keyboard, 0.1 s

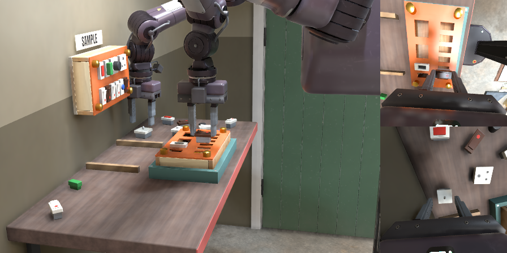R -155 379 1386, -3 100 2, 89 3 -45, 54. L 24 332 1106, 0 100 0, 97 0 -26, 39. Base. Camera 432, -1 28 96, 100 3 0

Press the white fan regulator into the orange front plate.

L> x10
